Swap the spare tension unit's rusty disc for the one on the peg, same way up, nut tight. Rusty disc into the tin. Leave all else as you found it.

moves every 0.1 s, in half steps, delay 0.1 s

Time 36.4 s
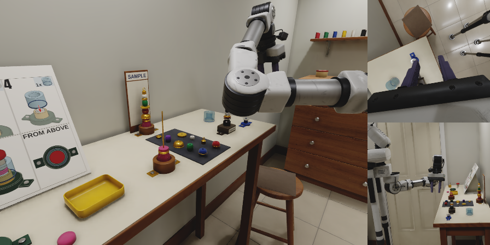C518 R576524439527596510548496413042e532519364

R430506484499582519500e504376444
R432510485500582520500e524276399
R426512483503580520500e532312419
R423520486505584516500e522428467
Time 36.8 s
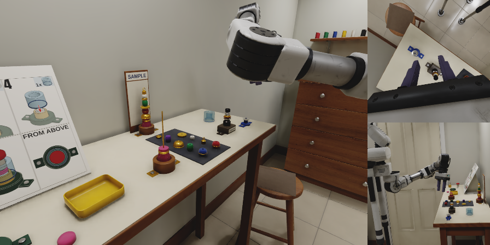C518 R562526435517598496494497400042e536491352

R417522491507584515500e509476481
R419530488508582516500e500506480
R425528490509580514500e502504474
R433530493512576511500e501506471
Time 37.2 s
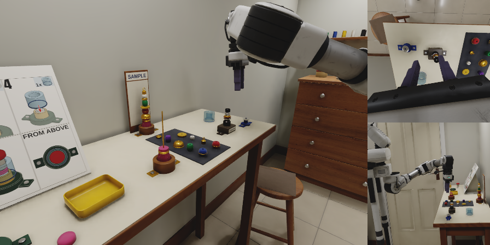C518 R546531433505600495441499419042e537490348

R445524494509560509500
R464516496508542506500
R481508499505524504500
R493504500
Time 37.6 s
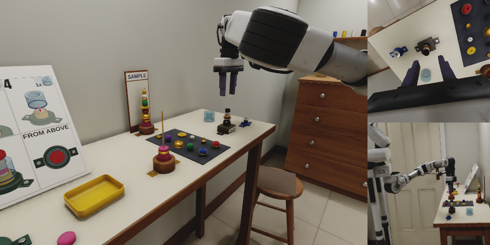C518 R538535432500600500419500442042e536493344

hold
hold
R502502501500502500500
R503506502500508500500
R508512503500518500500
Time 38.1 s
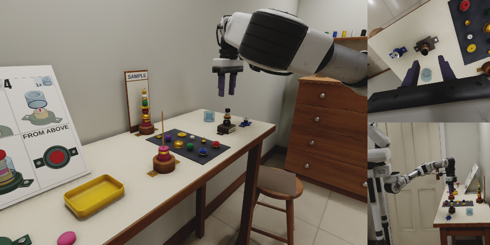C518 R538535432500600500417500444042e536493344

R509518504500524500500
R509522504500526500500
R508524503500526500500
R506526502500524500500
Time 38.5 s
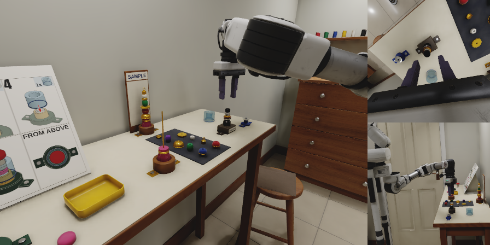C518 R539539433500600500409500458042e535496345

R505532504500522500500
R502540501500520500500
R500544500500520500500
R498536499500516500500
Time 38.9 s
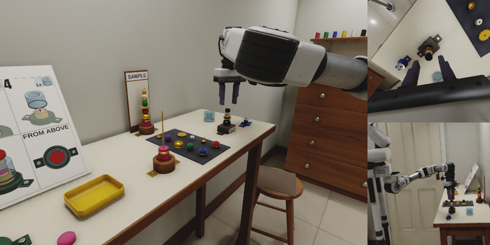C518 R540546433500600500404500472042e534501345

R500526500500512500500
hold
hold
R500500500
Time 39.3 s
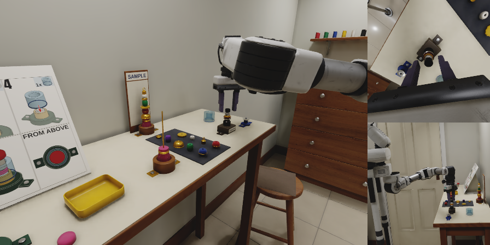C518 R540551433500600500402500479042e534503344

R500500500500500500467
hold
hold
hold
hold
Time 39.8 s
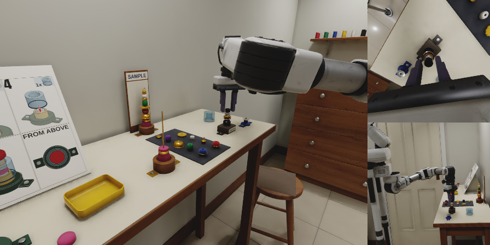C518 R540551433500600500402500479018e534503344

hold
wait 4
R500500500500466500500
R500500500500428500500
R500500500500400500500
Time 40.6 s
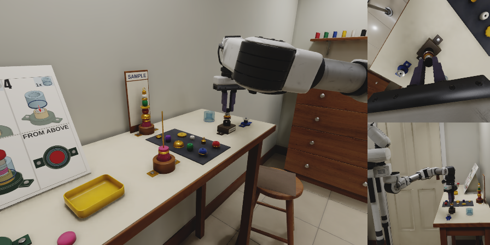C518 R540551433500600500406500465017e534502344

R500500500500388500500
R500500500500380500500
R500500500500380500500
R500500500500380500500
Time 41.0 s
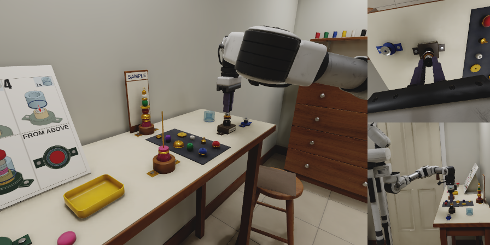C518 R540551433500600500458500409017e535497344

R500500500500380500500
R500500500500378500500
R499500502500378500500
R499500502501378498500
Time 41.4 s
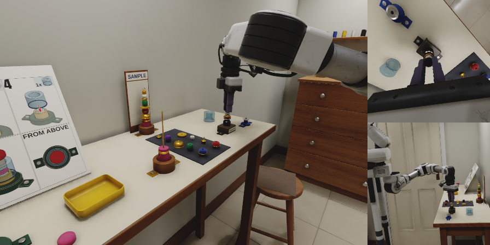C518 R540551433500600500539500408017e537491344

R499500502501380498500
R499500502500380500500e507480500
R499500502500380500500e503492500
R499500502500378500500
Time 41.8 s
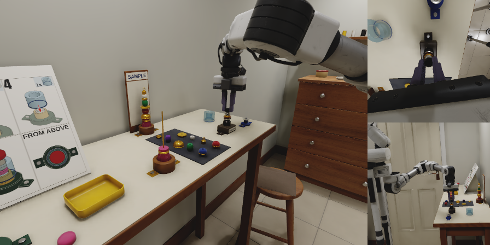C518 R540551433500600500594500467017e538487344

R499500502500378500500e498504499
R499500502500380500500e498504499
R499500502500380500500e500500500
R499500502500378500500e499502502
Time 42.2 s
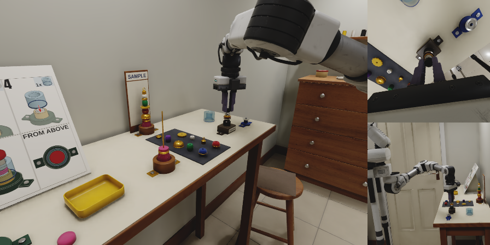C518 R540551433500600500588500548017e538486344

R499500502500378500500
R499500502500380500500e497508500
R499500502502380501500e498506499
R499500502502380501500
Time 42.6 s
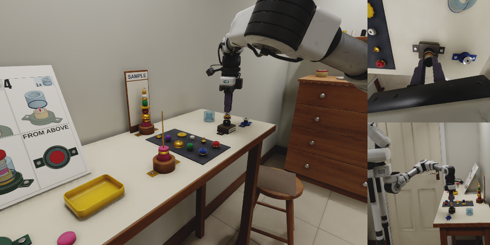C518 R540551433500600500523500597017e538487344

R499500502500378500500e500500500
R499500502500378500500e500500500
R499500502500380500500
R499500502500392500500
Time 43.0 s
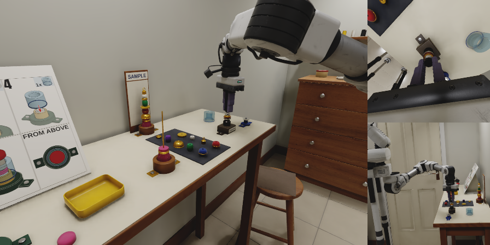C518 R540551433500600500443500582017e539485344

R499500502500408500510e509476501
R497500500500442500508
hold
hold
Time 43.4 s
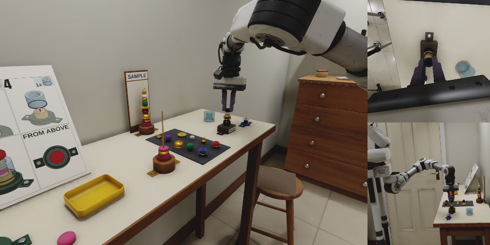C518 R540551433500600500409500541017e540482344

R499500502500508500500
R500500500500542500500
R500498500500580500500
R501500498500606500500
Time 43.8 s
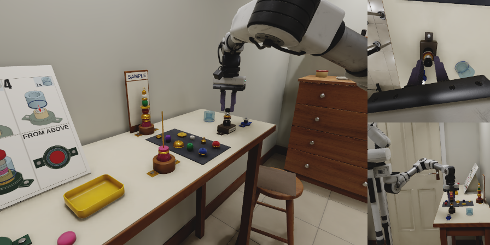C518 R540551433500600500417500556025e539484344

R500500500500616500500
R501502498500620500500
R500500500502622501500e488538499
R500502500500622500500
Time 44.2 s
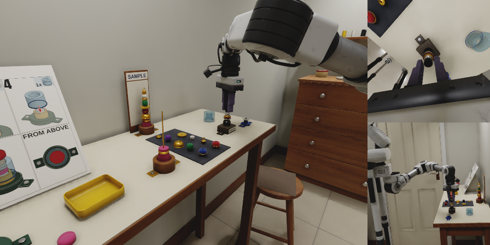C518 R540551433500600500483500599025e537491343

R500500500500620500500
R500500500500620500500
R500500500502622501500
R500500500502622501500
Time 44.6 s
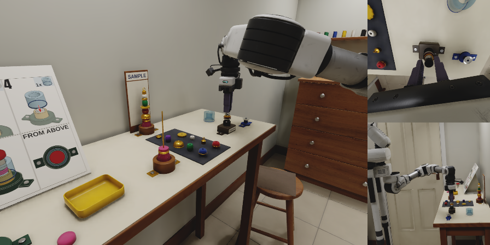C518 R540550433500600500562500579025e535497344

R500500500499620502500e494530505
R502500501499620502500
R502502501500620500500
R500500500500622500500
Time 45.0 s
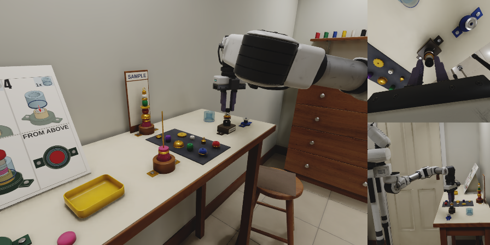C518 R540551433500600500600500507025e534502344

R498500499500622500500
R500500500500620500500
R500502500500620500500
R500500500500620500500e501492498
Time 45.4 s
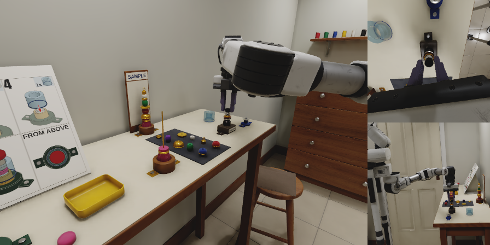C518 R540551433500600500572500430025e534506345

R500500500500622500500
R500498500500620500500
R500500500500620500500
R500500500500620500500e499504504
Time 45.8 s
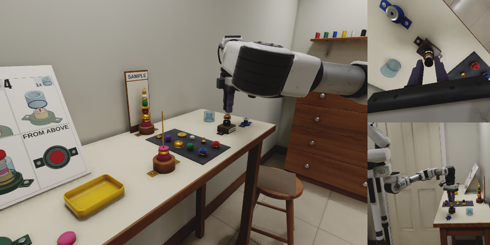C518 R540550433500600500496500400025e534506345

R500500500500622500500e502480497
R500500500499622502500
R500500500502620501488
R500502500500614500500
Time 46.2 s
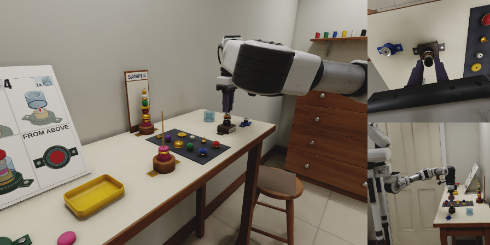C518 R540550433500600500423500436025e534505345

R500500500500602500500
R500500500500566500500
R500500500500528500500
hold
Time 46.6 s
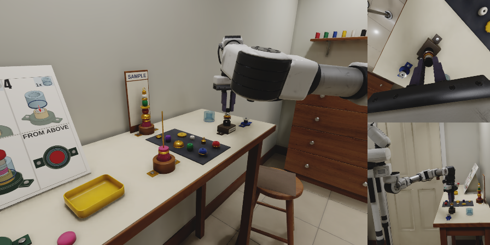C518 R540550433500600500401500490018e533507345

hold
R500500500500500500493
R500500500500500500504
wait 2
R498500499500458500500
R498500499500418500500
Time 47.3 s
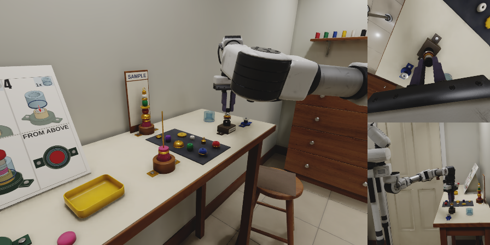C518 R540550433500600500402500482018e534507345

R500500500500390500500
R500500500500384500500
R500500500500380500500
R500500500500380500500
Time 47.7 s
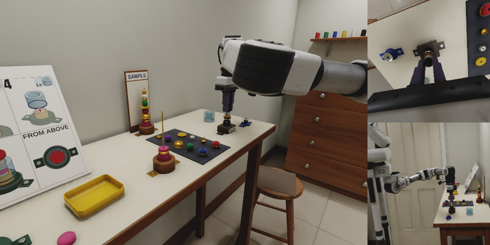C518 R540551433500600500443500418018e534503344

R500500500500378500500
R500500500500378500500
R500500500500380500500
R500500500500380500500
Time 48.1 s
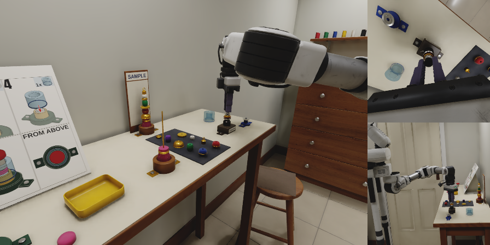C518 R540551433500600500524500403018e535498344

R500500500500380500500
R499500502500378500500
R499500502501378498500
R499500502501380498500
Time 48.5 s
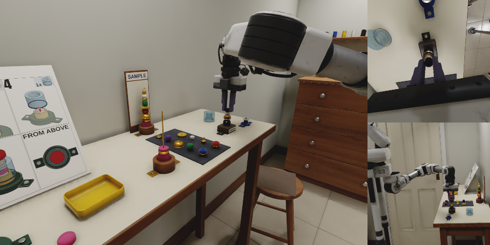C518 R540551433500600500588500453018e536492344

R499500502500380500500
R499500502500378500500
R499500502500378500500e504486501
R499500502500380500500e500500500
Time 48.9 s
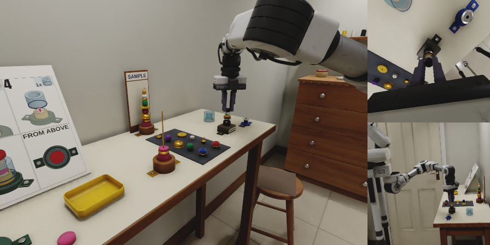C518 R540551433501600500594500534017e538487344

R499498502500380500500
R499500502500378500500e498506499
R499500502500378500500
R499498502500380500504e500500500
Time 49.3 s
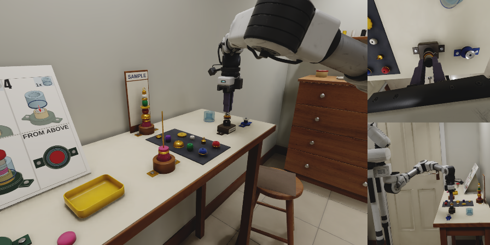C518 R540551433500600500538500593017e538487344

R499500502500380500500e498504499
R499500502500378500500
R499500502500378500500e500500500
R499500502500380500500e497508500
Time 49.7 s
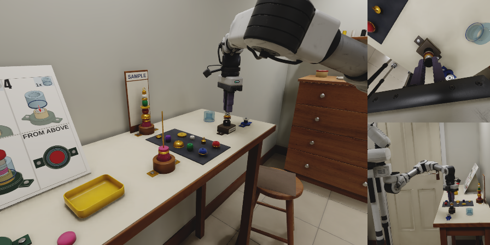C518 R540551433500600500456500590017e538486344

R499498502500386500500
R499498502500398500510
R499498502500434500508
R499498502500470500500
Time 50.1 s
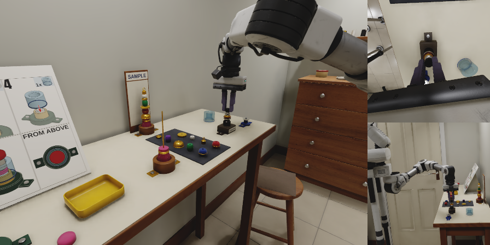C518 R540551433500600500410500543018e539484344

R499500502500494500500
R500500500500508500500
R500500500500542500500
R500500500500580500500
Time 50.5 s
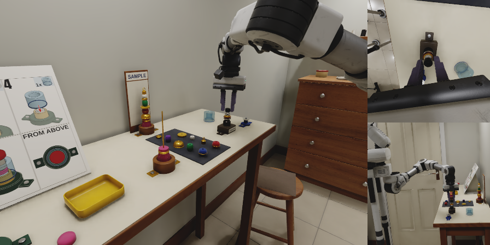C518 R540550433500600500413500550025e539485344

R500502500500608500500e488536499
R500500500499618502500
R500500500499620502500
R500500500500620500500
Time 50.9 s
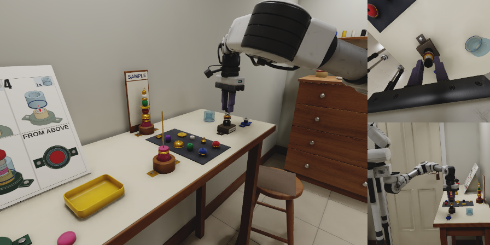C518 R540550433500600500473500596025e537491344

R501502498500620500500
R500500500500620500500e491534499
R500500500500620500500
R500500500500622500500
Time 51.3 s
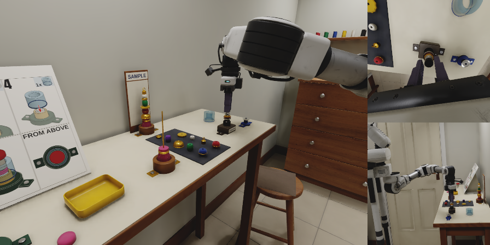C518 R540550433500600500553500585025e535497344

R500500500500622500500
R500500500500620500500
R500502500500620500500
R500502500500620500500
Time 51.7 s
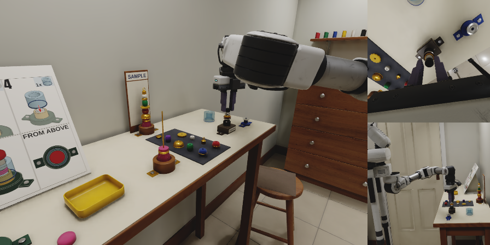C518 R540550433500600500599500517025e534502344

R500500500500622500500e496526502
R500500500500622500500
R500500500500620500500e499506502
R500500500500620500500e502486501
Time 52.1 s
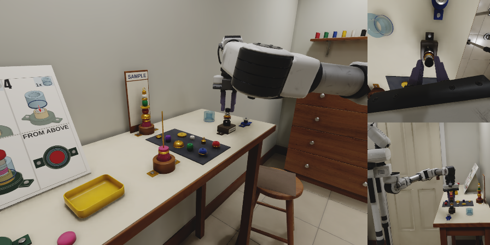C518 R540550433500600500578500438025e534506345

R500500500500620500500
R500500500500622500500
R500500500500622500500
R500500500500620500500e501492498
